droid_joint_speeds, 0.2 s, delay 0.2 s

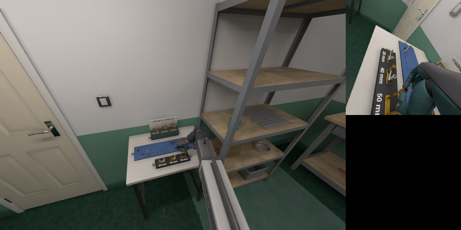R joints -6 90 105 36 -80 -78, 638 168 82, 1 -1 -100, 17 98 -1, 0, tips 17 36 104, 19 58 104, 7 33 75, -8 29 69, -17 31 61. Torso joints 581. Base. Camera 43 180 783, 84 8 -53, 9 -100 0

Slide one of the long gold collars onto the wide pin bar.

[0.00, 0.00, -0.001, 0.00, 0.01, 0.00, 1.00, 0.000, 0.000, 0.000, 0.000, 0.000, 0.000, 0.000, 0.000, 0.000, 0.000, 0.000, 0.000, 0.000, 0.000, 0.000, 0.000, 0.000, 0.000, 0.00]
